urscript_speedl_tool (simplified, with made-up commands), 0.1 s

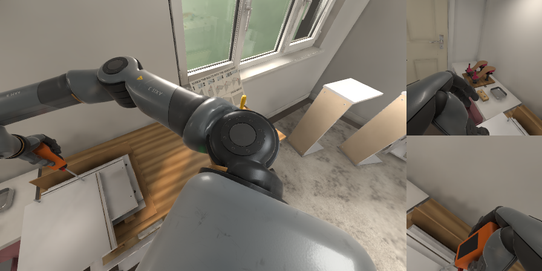R -560 446 271, -1 100 0, -53 -1 85, 35, tips 6 22 122, 26 70 125, 6 76 125, -14 67 121. L -498 349 -26, -26 71 65, 93 0 37, 49, tips 17 -14 124, 27 -80 125, 6 -80 125, -16 -81 121. Base. Head -64 49. Camera 1486, 0 76 65, 100 0 0

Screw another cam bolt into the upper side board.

right: speedl(in_tool([0.000, 0.000, 0.000, 0.00, 0.00, 0.00]), a=5)
right: rq_move(202)
right: set_thumb([0.000, 0.000, 0.000])
right: set_index([0.000, 0.000, 0.000])
right: set_middle([0.000, 0.000, 0.000])
right: set_ring([0.000, 0.000, 0.000])
left: speedl(in_tool([0.000, 0.000, 0.000, 0.00, 0.00, 0.00]), a=5)
left: rq_move(125)
left: set_thumb([0.000, 0.000, 0.000])
left: set_index([0.000, 0.000, 0.000])
left: set_middle([0.000, 0.000, 0.000])
left: set_ring([0.000, 0.000, 0.000])
set_base([0.000, 0.000, 0.00])
set_head([0.00, 0.00])
